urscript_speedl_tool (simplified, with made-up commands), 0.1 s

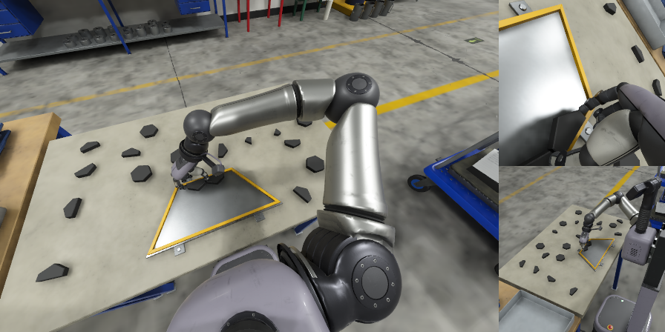R -162 442 220, 14 99 6, -92 15 -36, 39, tips 13 4 104, 13 74 106, 5 38 53, -9 36 47. Base. Head -21 58. Camera 471, 0 85 53, 100 0 0

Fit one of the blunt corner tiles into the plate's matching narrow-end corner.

speedl(in_tool([0.000, 0.000, 0.000, 0.00, 0.00, 0.00]), a=5)
rq_move(121)
set_thumb([0.000, 0.000, 0.000])
set_index([0.000, 0.000, 0.000])
set_middle([0.000, 0.000, 0.030])
set_ring([0.000, 0.000, 0.020])
set_base([0.000, 0.000, 0.00])
set_head([0.00, 0.00])
